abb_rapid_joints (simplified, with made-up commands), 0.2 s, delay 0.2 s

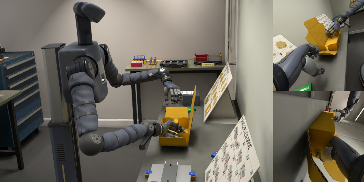R joints 15 46 -52 114 13 -17 -43, 499 -96 43, 88 7 -46, -6 100 5, 0, tips 14 40 124, 21 54 125, 4 52 126, -13 52 121, -27 50 110. L joints 6 49 -2 99 102 -72 -49, 454 273 104, -3 -42 -91, -52 78 -34, 50, tips 15 -14 124, 21 -79 126, 4 -79 126, -13 -80 121, -28 -82 109. Torso joints 713. Base. Camera 446 -1646 736, -9 96 -28, 100 8 -6
T_ROB_R: MoveAbsJ [14.6,45.8,-51.6,113.6,13.2,-16.9,-42.6], v10, fine, tool0;
T_ROB_R: g_MoveTo 0.0;
T_ROB_R: Set_thumb [14.5,40.2,124.0];
T_ROB_R: Set_index [20.9,53.7,125.0];
T_ROB_R: Set_middle [3.7,52.5,125.5];
T_ROB_R: Set_ring [-12.8,52.4,121.2];
T_ROB_R: Set_little [-27.4,50.2,109.5];
T_ROB_L: MoveAbsJ [6.1,48.6,-2.2,99.1,101.9,-72.4,-49.3], v10, fine, tool0;
T_ROB_L: g_MoveTo 50.0;
T_ROB_L: Set_thumb [15.1,-14.0,124.2];
T_ROB_L: Set_index [21.1,-78.9,125.6];
T_ROB_L: Set_middle [4.0,-79.1,125.8];
T_ROB_L: Set_ring [-12.5,-79.6,121.2];
T_ROB_L: Set_little [-27.8,-81.6,109.0];
Set_torso [712.9];
Set_base [0.0,0.0,0.0];

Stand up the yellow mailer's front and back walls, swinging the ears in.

T_ROB_R: MoveAbsJ [13.8,45.2,-51.3,112.7,12.5,-16.5,-42.7], v30, fine, tool0;
T_ROB_R: Set_thumb [17.3,61.3,115.0];
T_ROB_R: Set_index [20.3,44.6,121.1];
T_ROB_R: Set_middle [4.7,46.1,122.3];
T_ROB_R: Set_ring [-11.5,48.0,119.7];
T_ROB_R: Set_little [-27.2,50.6,109.5];
T_ROB_L: MoveAbsJ [3.7,46.3,-2.5,96.9,100.3,-69.8,-52.4], v60, fine, tool0;
T_ROB_L: Set_thumb [15.2,-14.0,124.2];
T_ROB_L: Set_index [21.1,-78.3,125.5];
T_ROB_L: Set_middle [4.1,-79.2,125.7];
T_ROB_L: Set_ring [-12.5,-79.8,121.3];
T_ROB_L: Set_little [-27.7,-81.6,109.3];
